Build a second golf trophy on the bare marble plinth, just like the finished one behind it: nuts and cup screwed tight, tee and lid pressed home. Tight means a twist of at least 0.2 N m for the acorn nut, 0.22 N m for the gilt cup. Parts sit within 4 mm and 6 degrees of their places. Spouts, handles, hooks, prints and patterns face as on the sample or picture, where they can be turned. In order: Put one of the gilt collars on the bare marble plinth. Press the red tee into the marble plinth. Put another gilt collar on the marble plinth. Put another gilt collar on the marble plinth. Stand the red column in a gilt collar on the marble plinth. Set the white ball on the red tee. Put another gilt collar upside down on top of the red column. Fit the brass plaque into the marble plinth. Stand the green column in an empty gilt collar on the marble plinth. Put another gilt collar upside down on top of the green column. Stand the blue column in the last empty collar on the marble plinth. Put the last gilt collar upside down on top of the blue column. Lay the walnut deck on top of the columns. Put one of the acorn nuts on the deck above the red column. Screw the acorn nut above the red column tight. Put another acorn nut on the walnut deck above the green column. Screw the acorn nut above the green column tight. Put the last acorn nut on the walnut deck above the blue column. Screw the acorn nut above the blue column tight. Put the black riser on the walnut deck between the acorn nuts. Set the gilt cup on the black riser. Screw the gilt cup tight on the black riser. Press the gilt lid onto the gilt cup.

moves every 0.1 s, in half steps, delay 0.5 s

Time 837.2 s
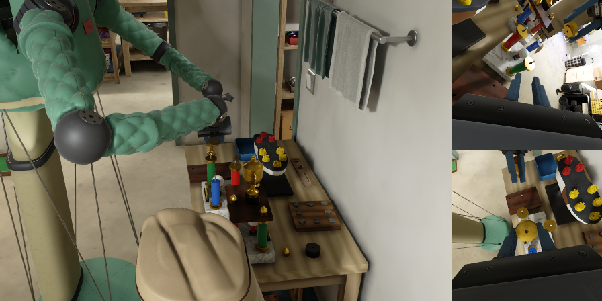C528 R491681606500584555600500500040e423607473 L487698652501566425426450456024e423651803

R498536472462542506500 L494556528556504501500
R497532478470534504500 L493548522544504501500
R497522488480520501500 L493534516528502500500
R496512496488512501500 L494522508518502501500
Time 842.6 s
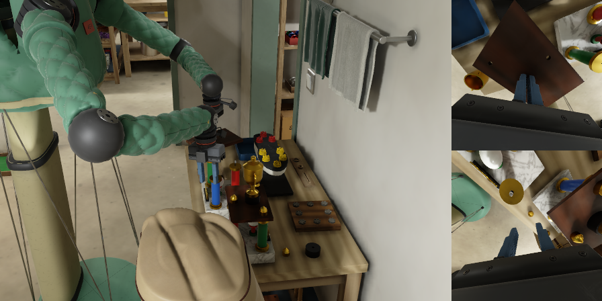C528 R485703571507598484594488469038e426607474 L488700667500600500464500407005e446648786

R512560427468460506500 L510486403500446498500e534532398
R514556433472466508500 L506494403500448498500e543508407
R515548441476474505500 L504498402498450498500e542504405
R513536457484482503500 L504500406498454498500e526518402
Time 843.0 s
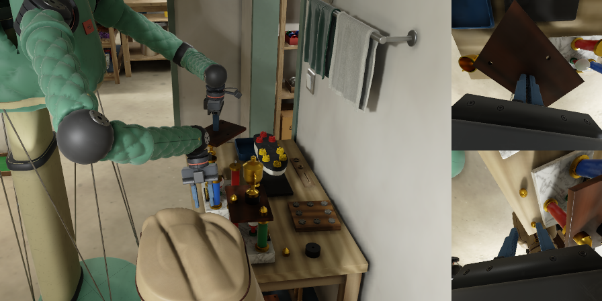C528 R484716553515593465599487508038e423608473 L492691655500600500496500400005e452652773

R510524473490490503500 L500508406498458500500e518524399
R505512486494496502500 L501508412500466500500e531496412
R500502496498498500500 L500508436500478498500e528484438
R498498502 L500508460500486498500e515494457
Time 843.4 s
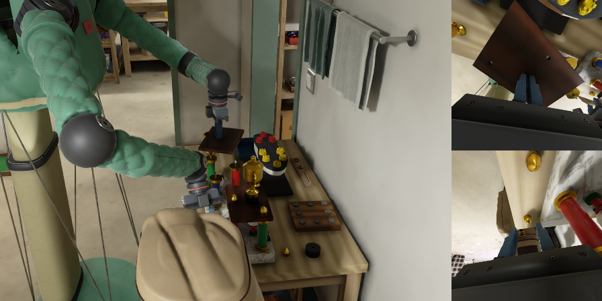C528 R487729538521585452594497535038e424610474 L494690633500600500535500406005e460656753

L497508482e502504474
L498504494498498500500e501504484
R498496502
hold
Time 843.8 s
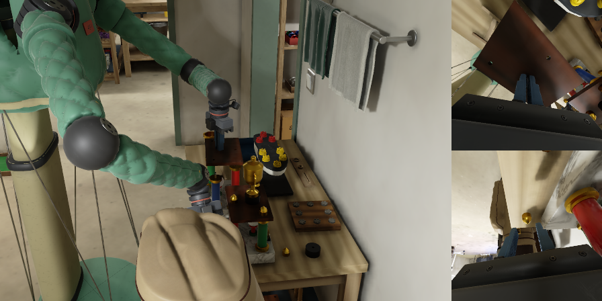C528 R489733533522583449592500540038e425611475 L495693614500600501558500418005e464657736

hold
hold
hold
L496498502
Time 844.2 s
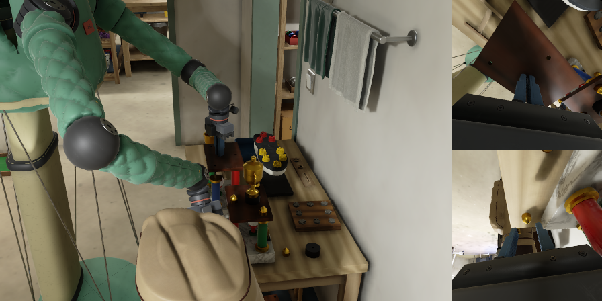C528 R489733534523583449592500540038e425611475 L495694612500600500560500420005e464658733

L496504504500498500500
L496508504
R498496502 L498508502
L498506502
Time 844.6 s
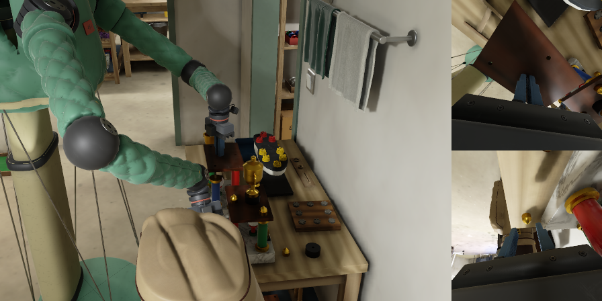C528 R489733534522583449592500540038e425611475 L495694612500600500560500420005e464658733

L498506502
L498508502
L496508502
L496508502
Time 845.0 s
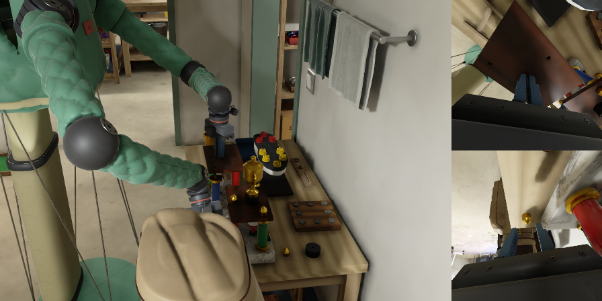C528 R489733534522583449592500540038e425611475 L495696612500600500561500421005e463659733

L498506502
L498506502
L498502502
hold
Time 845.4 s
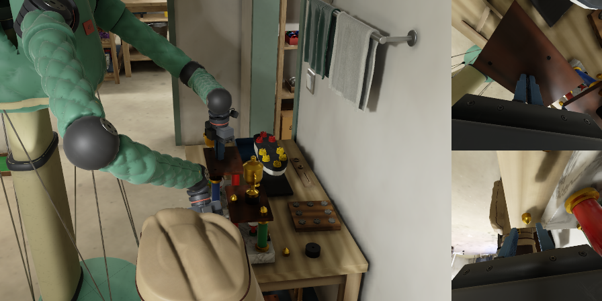C528 R489733534522583449592500540038e425611475 L495699612500600500561500421005e463660733

hold
hold
hold
hold
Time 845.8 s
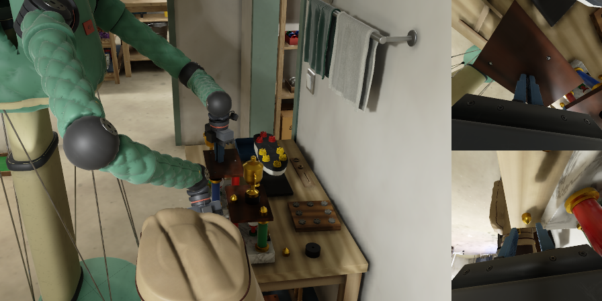C528 R489733534522583449592500540038e425611475 L495701612500600500561500421005e462660733

hold
L498500502
L498506502
L498506502
L498502502500500498513
hold
L496498500500500500500
hold
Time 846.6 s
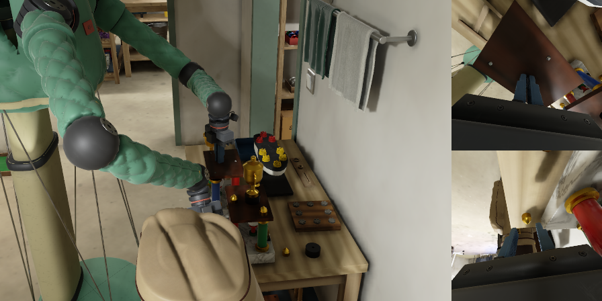C528 R489733534522583449592500540038e425611475 L495702612500600500561500421005e462661733

hold
hold
R496496500500488500500 L498476502
R494496500500478500500 L498454504e518482493
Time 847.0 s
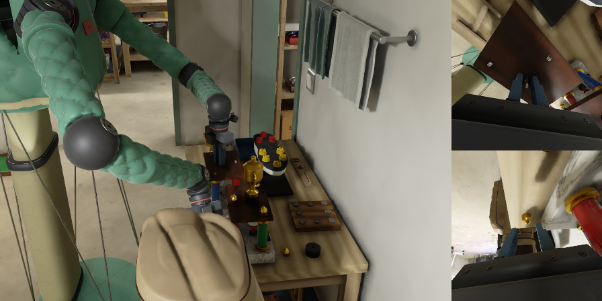C528 R489733534522583449592500540038e425611475 L495703612501600500561500421018e461661734

R492496498500472500500e494486492 L494442508500502500500e520476499
R492496500500470500500 L491442517500504500500
R494494498500476500500 L486458537500508500500
R494498500500486500500 L481476557500510500500
L473490578500516500500
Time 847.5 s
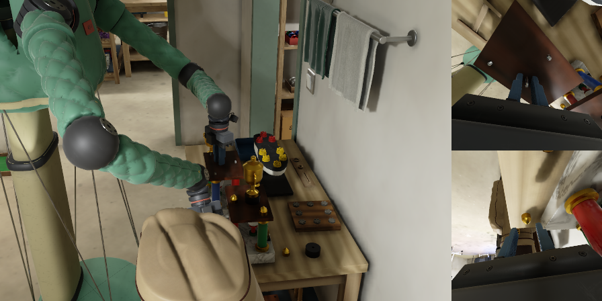C528 R489733533524583450590500543038e424611475 L495701612500600500561500421018e462661733

R498498502500498500500 L466498596500524500500e481484589
R498496502 L464504602500528500500e478480597
L464508600500528500500e473480594
L462512600500530502500e467478594
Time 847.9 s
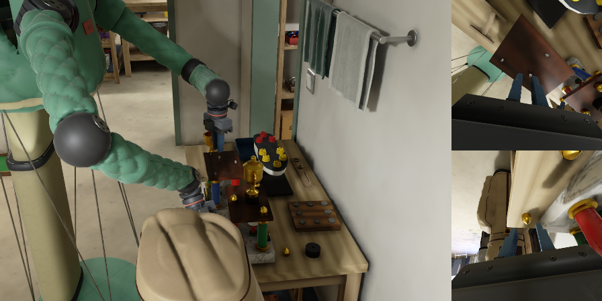C528 R488733533534583456579500561038e421608472 L493690617500600500558500418018e463656740

L464514600500530502500e461476592
L464514598502526500500e459474591
L464514596502524500500e457474587
L469512582500518502500e460476572
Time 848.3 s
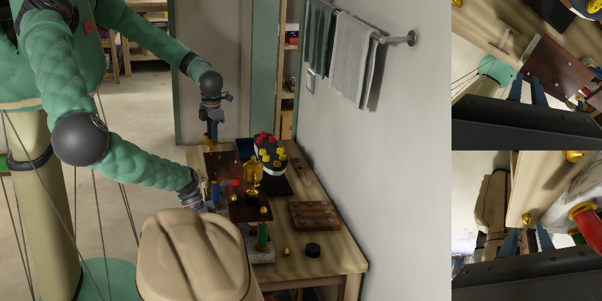C528 R488733533535583456578500562038e421608472 L486690637501600500542499409018e458653762

L476510568500512502500
L485506545500508500500
L490504527
hold
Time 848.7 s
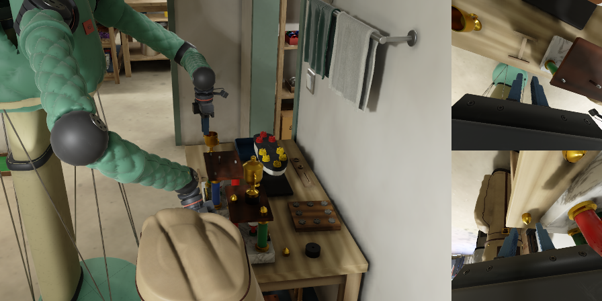C528 R487733533535583456578500562038e420607471 L479694659501600500522500402018e448647784

L496498504
hold
hold
R506512494
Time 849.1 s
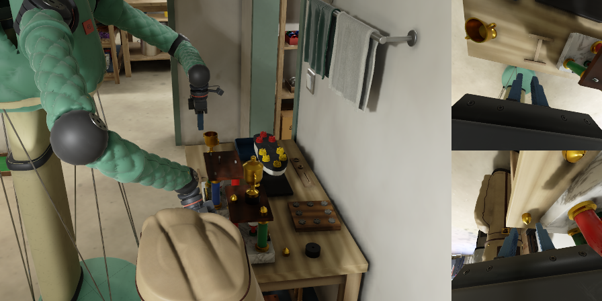C528 R487733533535583456578500562038e420607472 L475696671500600500514500401018e443644793

R513528485
R517536479498500500500
R517534481
R513528485
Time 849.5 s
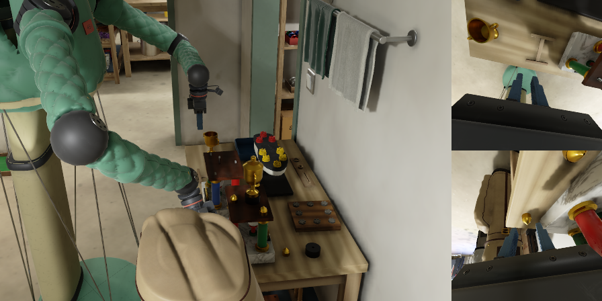C528 R488733533535583457578500562038e420607472 L475696672500600500514500401018e442644794

R507520490
R504510494
R502504498
hold
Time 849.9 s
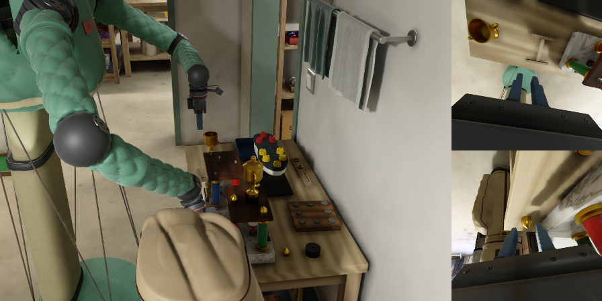C528 R491740529534583456578501562038e422610473 L475696672500600500514500401018e442644794

hold
R498496502500500500462
hold
hold
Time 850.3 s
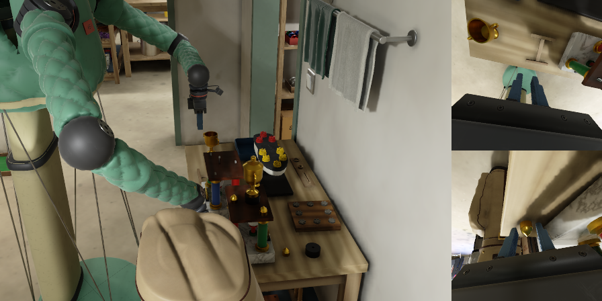C528 R493744527534583456578501562038e423612474 L475696672500600500514500401018e442644794

L498498502
hold
hold
R496476502
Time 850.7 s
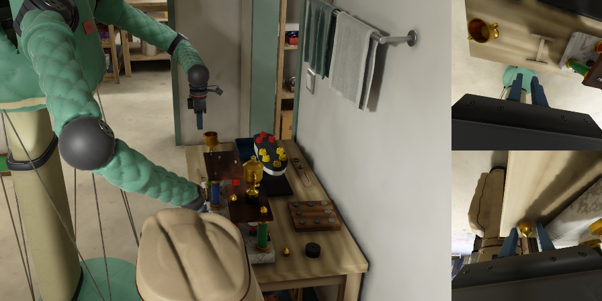C528 R493744527534583456578501562036e423612474 L475696672500600500514500401018e442644794

R494452506
R487430519e495470488
R480416533e495466486
R479408549
R481410559
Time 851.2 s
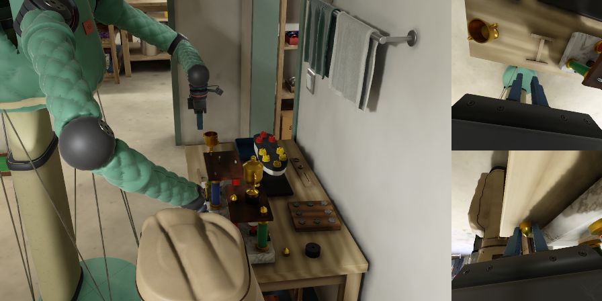C528 R493743527534583456578501562023e423611474 L475696672500600500514500401018e442644794

R488414569
R495418576
R503424584500502500500
R509432588e560506533
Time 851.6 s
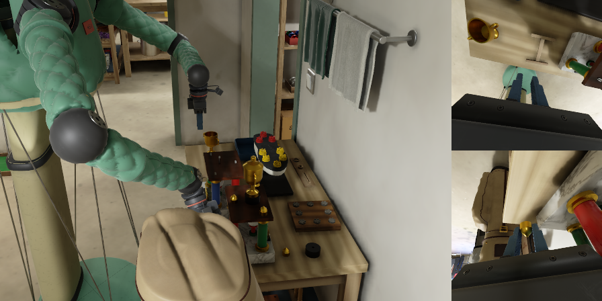C528 R490729532535583456578500562023e420606471 L475696672500600500514500401018e442644794

R515440591e573506542
R520448593
R526454597
R530460598
